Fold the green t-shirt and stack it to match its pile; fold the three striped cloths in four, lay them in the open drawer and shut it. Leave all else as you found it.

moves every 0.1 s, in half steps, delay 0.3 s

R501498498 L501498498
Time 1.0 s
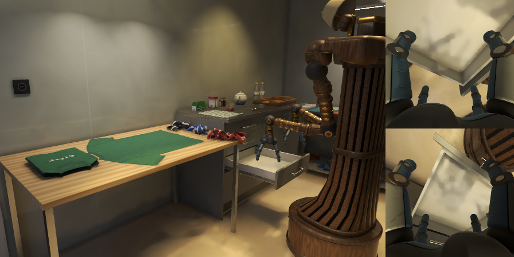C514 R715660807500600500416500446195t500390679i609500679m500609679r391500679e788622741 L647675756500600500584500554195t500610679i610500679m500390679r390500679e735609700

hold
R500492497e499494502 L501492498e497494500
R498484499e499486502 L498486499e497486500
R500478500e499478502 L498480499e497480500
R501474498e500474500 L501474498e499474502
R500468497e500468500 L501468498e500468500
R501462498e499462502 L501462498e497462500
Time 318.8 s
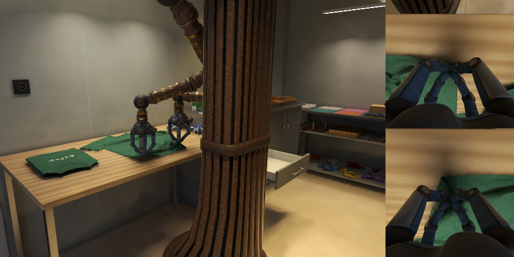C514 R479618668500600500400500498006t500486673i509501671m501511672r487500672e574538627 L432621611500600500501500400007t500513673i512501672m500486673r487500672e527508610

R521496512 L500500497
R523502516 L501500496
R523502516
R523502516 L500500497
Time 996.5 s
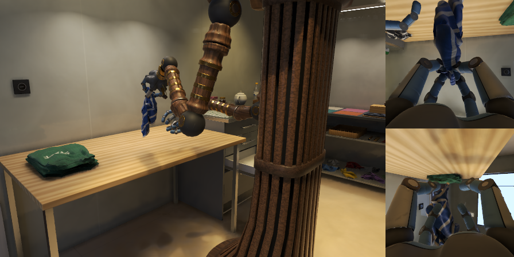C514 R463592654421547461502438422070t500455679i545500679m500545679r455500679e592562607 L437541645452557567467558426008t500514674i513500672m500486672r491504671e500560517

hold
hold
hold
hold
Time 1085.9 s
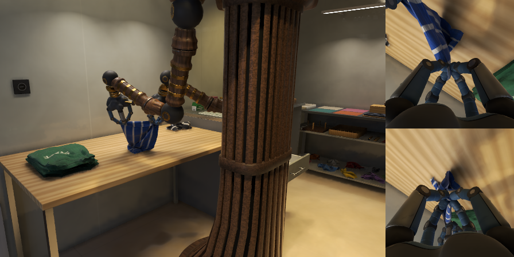C514 R445584648471593524440502420012t500484674i513501672m499515673r486498672e559563620 L399583641509591541543533416002t500513675i510501672m500491672r490504674e477558566

R517472524517488493500 L526474499514476488500
R515472523517486493500 L527474497514476488500
R514472525518486496500 L527474497512474486500
R517472524518486496500 L525474496512474486500
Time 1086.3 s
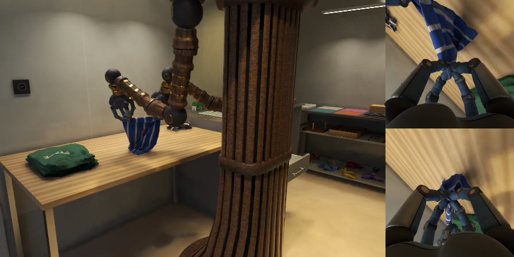C514 R448578654472590533449516415012t500484674i513501672m499515673r486498673e560563620 L404577641509586550562535430002t500513675i509501672m499492672r490504674e481560559

R517472524519486494500 L527474497513476489500
R517474524519486494500 L527476497513476489500
R517474524516486494500 L528474498512474486500
R515472523513486499500 L528472498511474488500
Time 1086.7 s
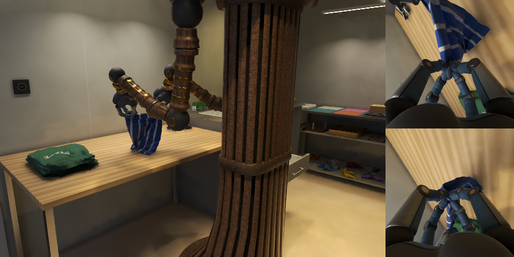C514 R451572660471586542460529413012t500484674i513501672m499515673r486498673e561563620 L409571641506580559578534447002t500513675i509500672m499492672r490505674e484563550

R515470523509484504500 L532470500511474491500
R517468522507484505500 L532470500511472491500
R517468522507484505500 L532470500511470491500
R515470523508484506500 L532468500511472491500e501498444
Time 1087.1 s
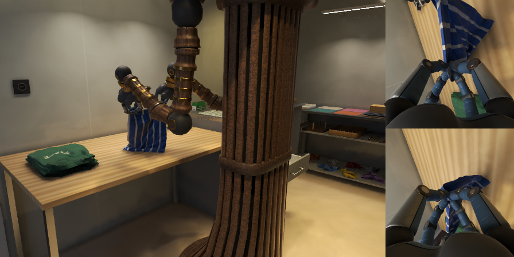C514 R454566665470582548470540413012t500484674i512501672m499515673r486498673e563564620 L414566640501575566588531464002t500513675i509500672m498492672r490505674e487564538

R514470525508484506500 L531468498511472491500r533495472
R514468522507484505500 L532468500513472489500
R513470519507484505500 L529472501510474490500
R511482513 L520482499506484495500
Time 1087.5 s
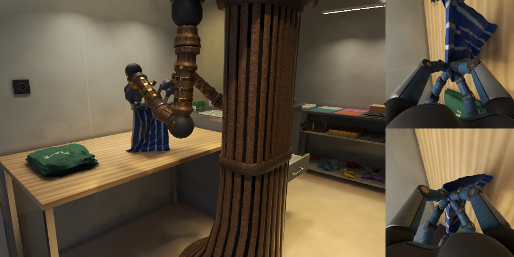C514 R457559671460578548480544413012t500484674i512501672m499515673r486497673e568564620 L421559641489570571596525490001t500513675i509500672m498492672r490505674e488564525

hold
Rt500522485
hold
hold
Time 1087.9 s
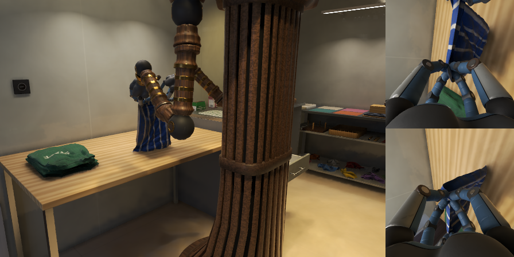C514 R459553675453575547488547413012t500484674i512501672m499515673r486497673e571564620 L426553641480566573598519509001t500513676i509500672m498492672r490505674e489564518

hold
hold
Rm501469478
hold
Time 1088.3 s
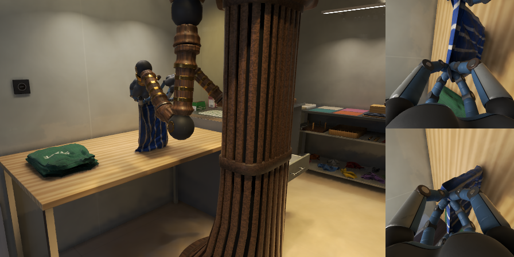C514 R458553675453575547488547413012t500484674i512501672m499515673r486497673e571564620 L426553641481566573598519509001t500513676i509500672m498492672r490505674e489564517

Ri470499477r530503477
Rm501469477
hold
hold
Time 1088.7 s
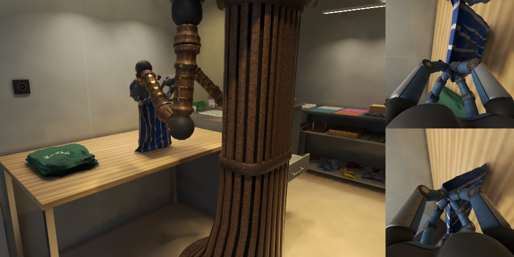C514 R459553675453575547488547413011t500484674i512501672m499515673r486497673e571564620 L426553641481566573598519509001t500513676i509500672m498492672r490505674e489564517

B494500500
B483500500
B470500500
B459501500
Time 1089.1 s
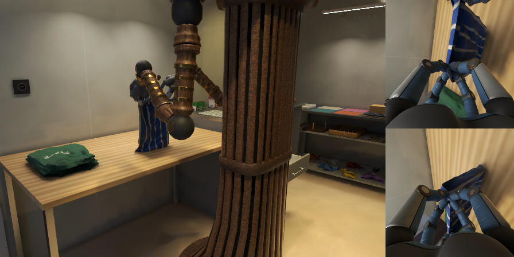C514 R459553675453575547488547413011t500484674i512501672m499515673r486497673e571564620 L426553641481566573598519509001t500513676i509500672m498492672r490505674e489564517

B449501500
B443501500
B440501500
B439501500
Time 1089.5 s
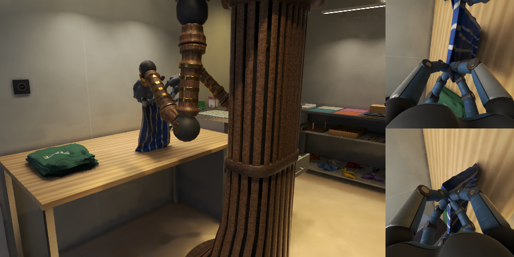C514 R465553669453575547488547413011t500484674i512501672m499515673r486497673e580564611 L432553635481566573598518509001t500513676i509500672m498492672r490505674e497564508

B441501500
R502500501 B446500500
B453500500
B462501500
